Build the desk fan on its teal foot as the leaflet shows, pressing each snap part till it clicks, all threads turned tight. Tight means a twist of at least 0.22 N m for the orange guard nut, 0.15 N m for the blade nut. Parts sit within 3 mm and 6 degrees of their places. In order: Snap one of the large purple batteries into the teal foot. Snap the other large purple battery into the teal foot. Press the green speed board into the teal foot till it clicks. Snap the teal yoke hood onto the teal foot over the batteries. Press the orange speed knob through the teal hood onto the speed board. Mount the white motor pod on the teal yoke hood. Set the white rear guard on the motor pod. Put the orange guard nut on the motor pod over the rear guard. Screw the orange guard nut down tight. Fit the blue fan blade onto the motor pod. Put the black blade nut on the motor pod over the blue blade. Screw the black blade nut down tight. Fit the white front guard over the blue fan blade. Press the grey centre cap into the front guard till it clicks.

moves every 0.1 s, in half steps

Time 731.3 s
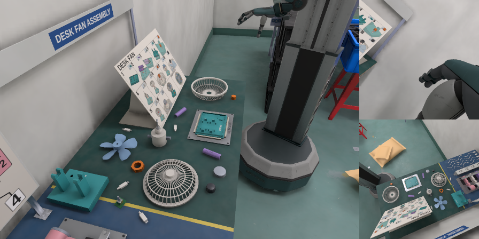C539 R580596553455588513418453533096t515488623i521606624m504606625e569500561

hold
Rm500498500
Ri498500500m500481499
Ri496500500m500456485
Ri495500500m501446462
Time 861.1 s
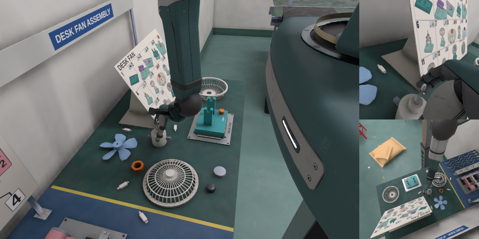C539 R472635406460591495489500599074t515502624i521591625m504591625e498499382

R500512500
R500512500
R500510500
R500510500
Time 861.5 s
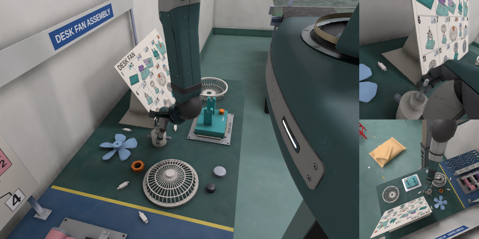C539 R472637406460591495489500599074t515502624i521591625m504591625e498502382

R500512500
R502512499
hold
hold
Rt500502500i500499500m500499500
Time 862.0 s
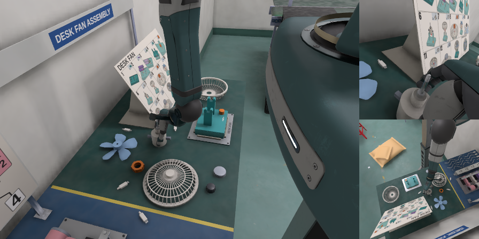C539 R472639406460591496489500599073t515502624i521591625m504591625e498504382

Rt500513500i500488500m500488500
hold
Rt500512500i500489500m500488500
Rt500499500i500499500m500500499
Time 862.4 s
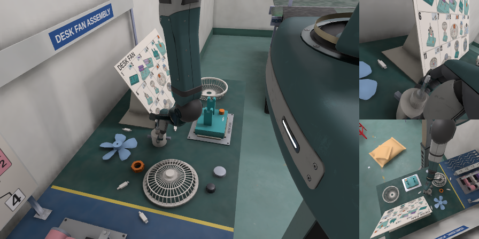C539 R472639406460591496489500599050t515514624i521579626m504579625e498504382

R500500500t500501500i500499500m500501500
Rt500505500i500498500m500500499
Rm500499500
Rt500507499i500494499m500496500
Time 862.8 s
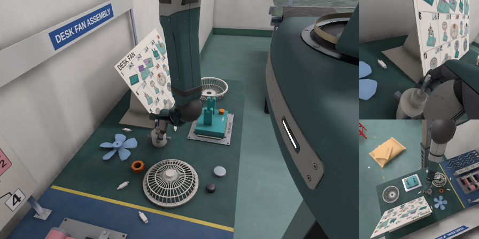C539 R472639406460591495489500599049t515515625i521579626m504580625e498504382

R498500501502490490500i500493499m500495500
R496498501504474476500t500507499
R493498501508462468500
R493498501509458467500
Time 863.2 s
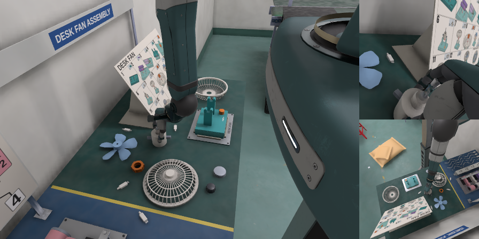C539 R472639406478597493469499595048t516515624i521578625m504579625e497501382

R494498499510458468500
R493500498513458472500
R495502497514456473500
R496500495517456473500
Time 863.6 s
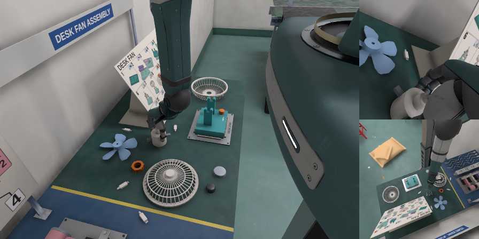C539 R471639406500600500440500580048t516515624i521578625m504579625e495499380

R498500494520456476500
R497502493521456478500
R498502494516468485500
R500500497508486494500
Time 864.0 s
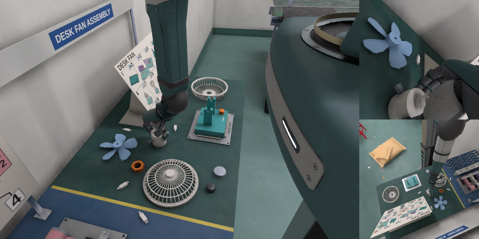C539 R471639405511598515421500561048t516515624i521578625m504579625e493499379

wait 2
Rt500506500i500497500m500498500
Rt500502500i500499500m500499500
Rt500499500i500501500m500501500
Rt500497500i500503500m500503500
Rt500496500i500504500m500504500
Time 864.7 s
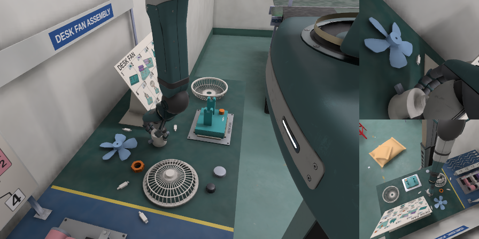C539 R471639405511598515421500561053t516513624i521580625m504581626e493499379

hold
hold
Ri500501500
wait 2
Rt500502500i500499500m500498500
Rt500505500i500495500m500495500
Rm500494500
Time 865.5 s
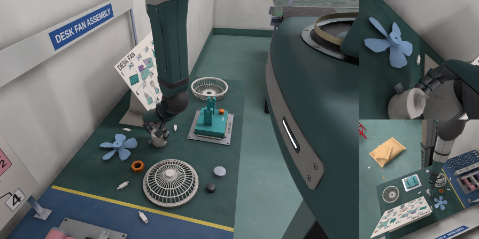C539 R471639405511598515421500561054t516512624i521581625m504581626e493499379

Rt500505500i500495500m500494499
Rt499500500i499500500m500499499
R500500500t500510499i500494500m500497499
Rt501520496i500488498m500493498
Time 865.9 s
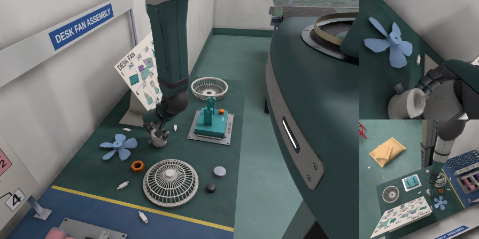C539 R471639405511598515421500561049t515514625i521578625m504579625e493499379

Rt502527494i500483497m500490498
hold
Rt502526494i499482497m501489498
hold
R500490500
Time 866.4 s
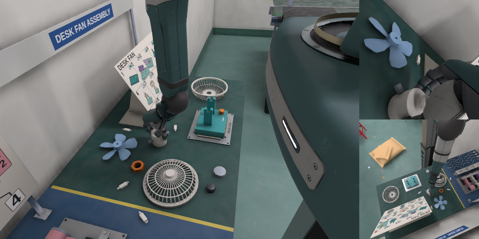C539 R471639405511598515421500561046t516516624i522577626m504578625e493499379

R500476500
R500464500
R500458500499500498500
R500466500
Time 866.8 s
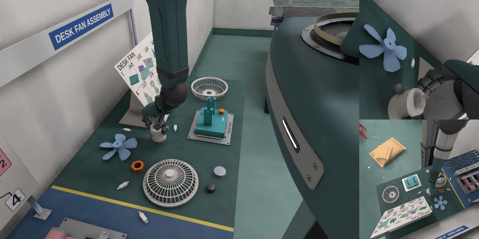C539 R471631405512598515421500561046t516516624i522577626m504578626e493492379

hold
hold
R504496502
R520482499500504500500
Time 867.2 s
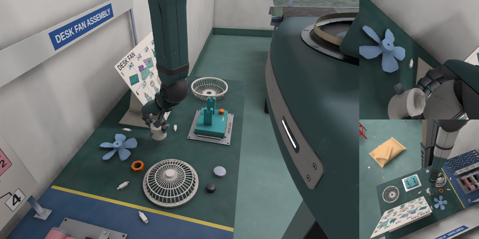C539 R472630405512598515421500561046t516516624i522577626m504578626e494490379

R542464497500506500500
R560450495502510499500
R573442495500514500500
R577440494500516500500
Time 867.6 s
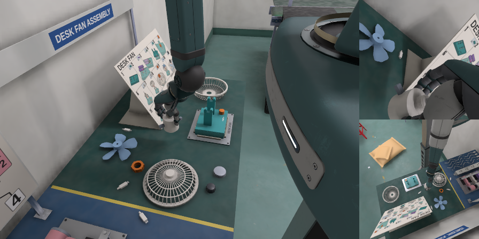C539 R485619404513598514427500568046t516516624i522577626m504578626e500480382

R579440496502516499500
R577440497502516499500
R572444496500516500500
R560454498500514500500
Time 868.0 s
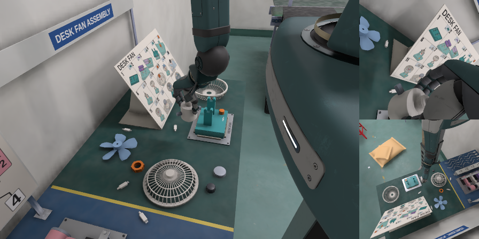C539 R499608403514598513434499575046t516516624i522577626m504578626e510467383

R546468499500510500500
R526482500
R508494501500502500500
hold
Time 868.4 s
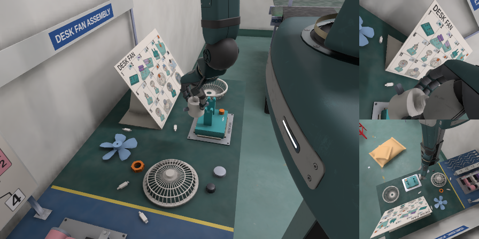C539 R505603403515598513438499579046t516516624i522577626m504578626e514463384

R501500502
hold
hold
B500500502
B499500507
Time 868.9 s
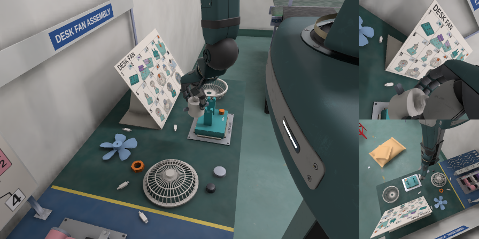C539 R505603403515598513438499578046t516516624i522577626m504578626e514463384

B498500516
B497500524
B497500532
B496500540
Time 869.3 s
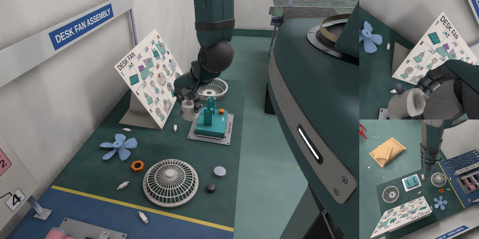C539 R499603398514598514432499573046t516516624i522577626m504578626e511463380

B495500547
B493500553
R500498497 B493500559
R499498498500498500500 B493500566
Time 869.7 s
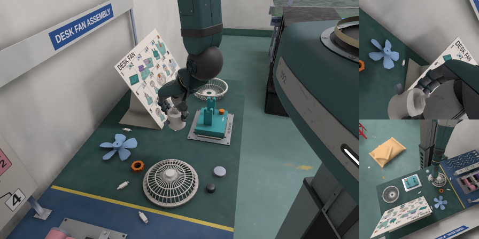C539 R488603386511598516421499561046t516516624i522577626m504578626e503463371

B492499570
B491499574
B491499577
B491499580
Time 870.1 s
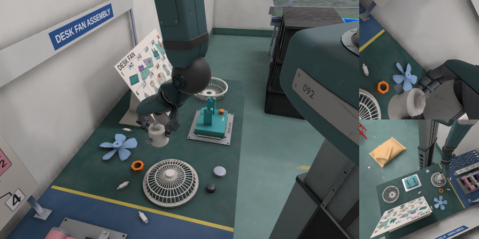C539 R476603368507598518409499541046t516516624i522577626m504578626e494463357

B491499582
B490499583
B490499583
B491499582
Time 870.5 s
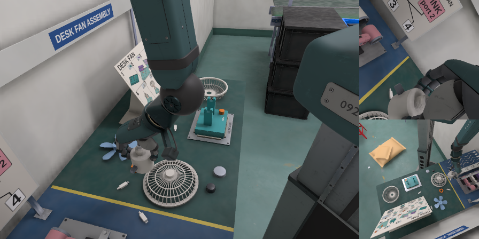C539 R468603345503598520401499517046t516516624i522577626m504578626e489463339

B491499581
B491499578
B491499576
B492499572
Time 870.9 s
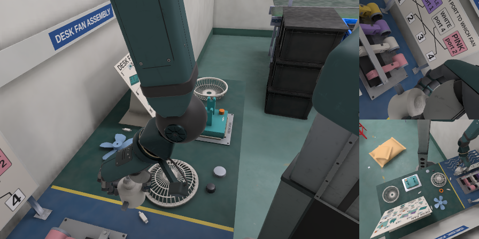C539 R467603322498598520400499493046t516516624i522577626m504578626e488463321

B493499567
B493499562
R500500500 B493499556
B494500549
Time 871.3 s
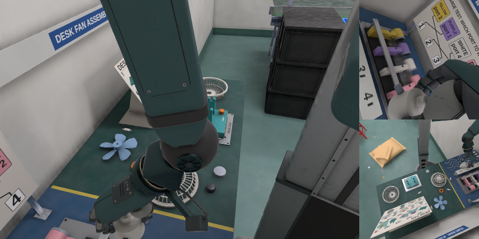C539 R469603305494598519403499475046t516516624i522577626m504578626e490463307

B495500543
B496500536
B497500528
B498500520
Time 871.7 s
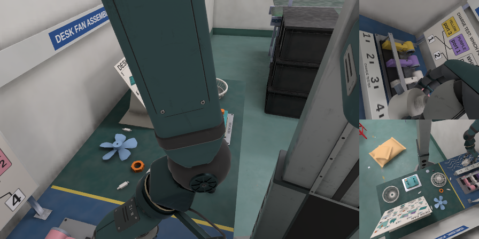C539 R472603295492598519406499466046t516516624i522577626m504578626e493463299

B499500512
R500498503 B499500505
B494500502
R500500500500500500500 B486500503
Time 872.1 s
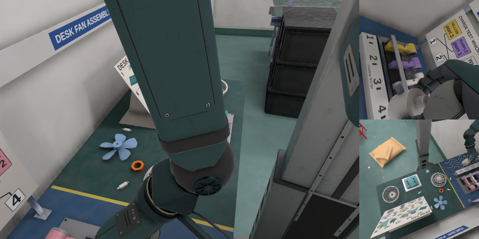C539 R473603295492598519407500464046t516516624i522577626m504578626e494463298

B476500505
B467500506
B459499508
B452499511
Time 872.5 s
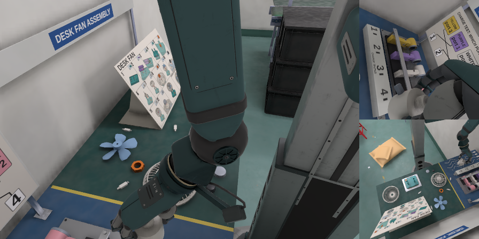C539 R480603306492598518408499461046t516516624i522577626m504578626e500463308

R501498502 B446499511
B440499512
B436499515
B433499516
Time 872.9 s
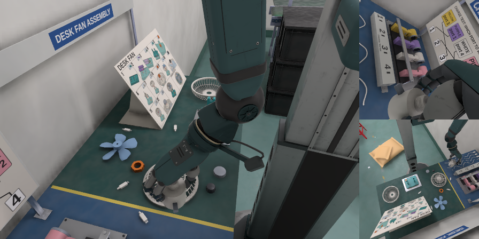C539 R491603326491598518409499458046t516516624i522577626m504578626e511463328

B431499516
B430499517
B431499517
B433499516
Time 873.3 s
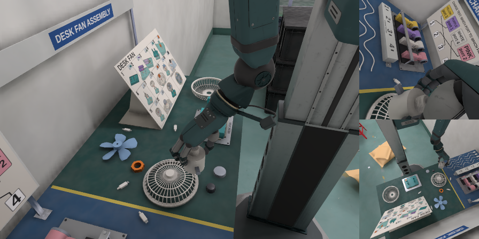C539 R503603350490598517412499453046t516516624i522577626m504578626e523463352

B437499515
B441499514
B447499513
B452499511
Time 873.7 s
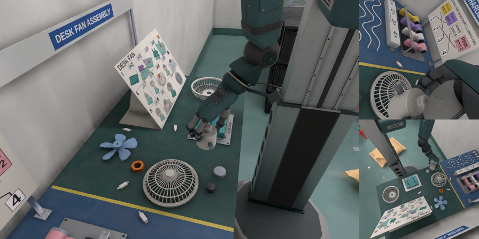C539 R512603369489598517414499449046t516516624i522577626m504578626e532463373

B460499509
B468500507
B477500504
B486500503
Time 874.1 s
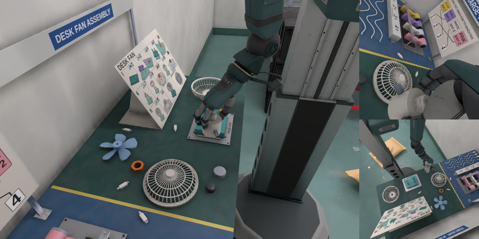C539 R516603380489598517415499448046t516516624i522577626m504578626e537463386

hold
hold
hold
hold
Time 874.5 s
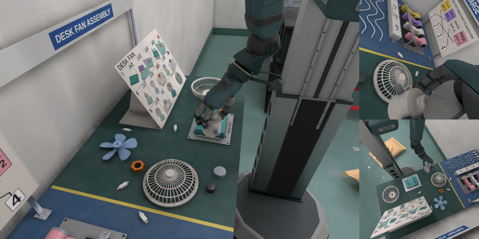C539 R516603380489598517415499448046t516516624i522577626m504578626e537463387

hold
hold
hold
R498494523500508500500
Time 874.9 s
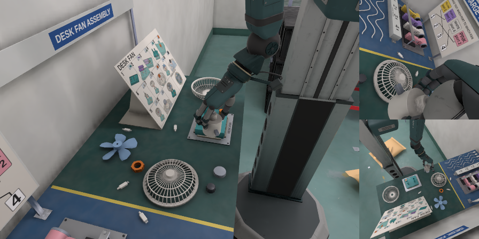C539 R517603380489598517415499448046t516516624i522577626m504578626e537463387

R495490551500516500500
R497488572500520500500
R500490585500524500500
R502494591500528500500
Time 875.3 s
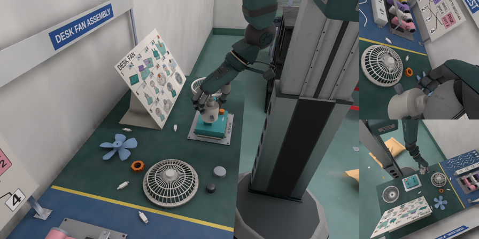C539 R516601396492598518407499463046t516516624i522577626m504578626e535461397

R503496596500528500500
R507502597500528500500
R510508595500528500500
R513516590500528500500
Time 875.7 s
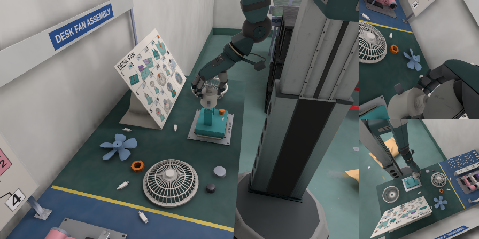C539 R517602415496598518401499483046t516516624i522577626m504578626e534462413

R514524581500524500500
R514524566500520500500
R512520547500514500500
R507510525
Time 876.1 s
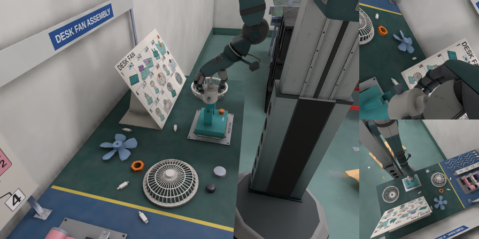C539 R520607427499598518400499497046t516516624i522577626m504578626e533468425

hold
hold
hold
R500500503500500500500
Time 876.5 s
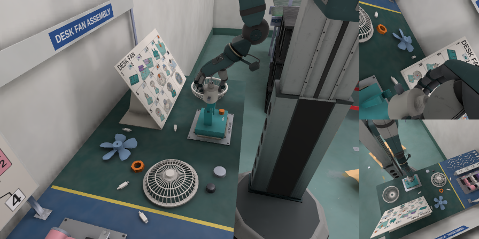C539 R520607428499598519400499497046t516516624i522577626m504578626e533468426

hold
R500502500501500502500
R503504500502500506500
R503508500502500509500
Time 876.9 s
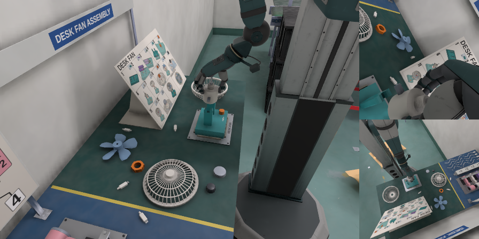C539 R520608428496598519400496497046t516516624i522577626m504578626e533470426

R503512500
R500516500
R500516500
R500516500
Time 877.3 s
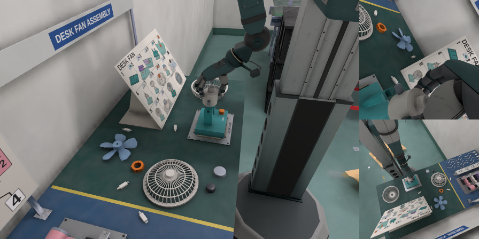C539 R520612428494598520400495497046t516516624i522577626m504578626e532474427

R500520500
R500524500
R500524500
R500520500
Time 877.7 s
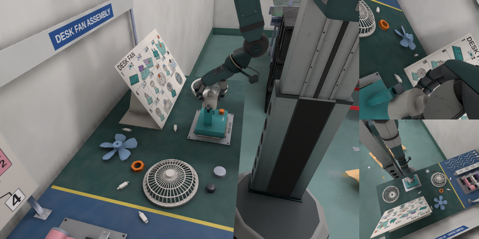C539 R520617428495598520400495497046t516516624i522577626m504577626e530480427

R500514500t503527494i499482496m500490498
R500510500
R500510500
R500510500
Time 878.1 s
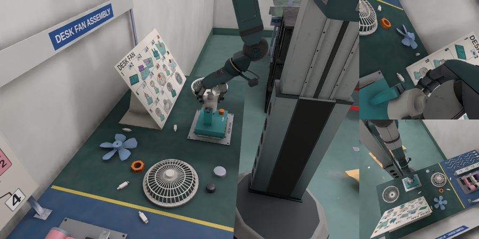C539 R520619428494598520400495497046t516516624i521576625m504577626e530483427

R500510500
R500510500
R500514500
R500516500
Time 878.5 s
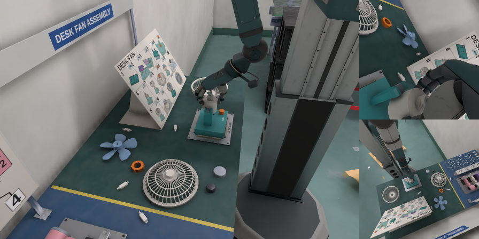C539 R520620428494598520400495497046t516516624i521576625m504577626e530484427

R500520500
R500520500t502527494i499483496m500490497
hold
R500512500
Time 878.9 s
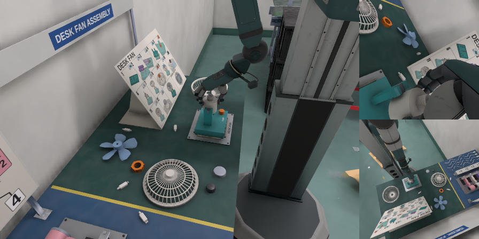C539 R520621428495598520400495497046t515516624i521577625m503577625e530484427

R500500500
R500494500
hold
hold
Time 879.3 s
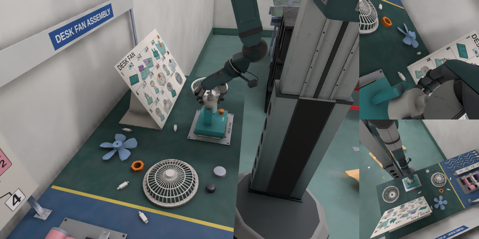C539 R520620428495598520400496497046t515516624i521577625m504577625e530484427

hold
Rt501514498i500491499m500495499
Rt500501500i500500501m500499500
Rt500498500i500502500m500502500
Rt500496500i500504500m500504500
Rt500490500i500510500m500510500
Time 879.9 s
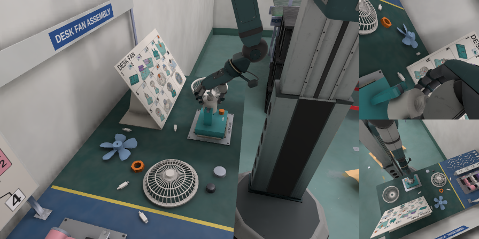C539 R520620428495598520400495497052t515513624i522579626m503580626e530484427

Rt500488500i500512500m500511500
Rt500492500i500508500
Rt500497500
Rm501501500
Rt500501500
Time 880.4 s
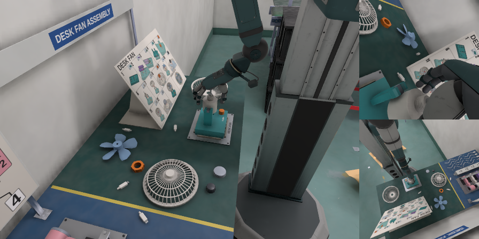C539 R520620428494598520400495497073t515503624i522590626m504591626e530484427

hold
hold
R500488500
R500466500
R500444500
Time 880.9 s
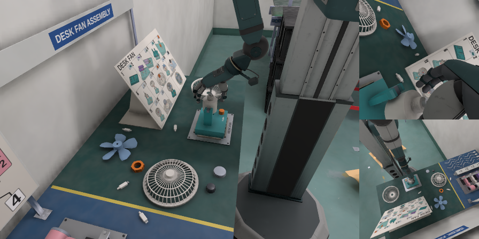C539 R520617428494598520400495497072t515503624i522590626m504591626e530480427

R500426500
R500418500
R500424500
R500446500
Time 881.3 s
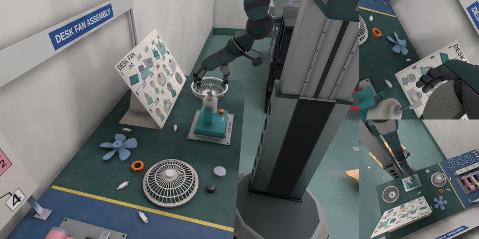C539 R520600428494598520400495497072t515503624i522590626m504591626e536463426

R501476502
hold
hold
hold
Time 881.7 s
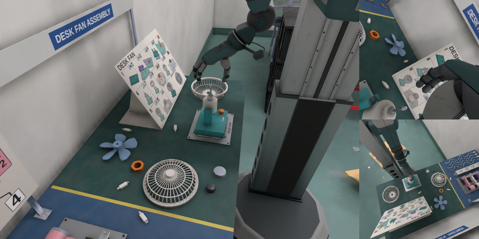C539 R520597428494598520400495497072t515503624i522590626m504591626e537459426

B500500495
B501500482
B502500464
B503500449
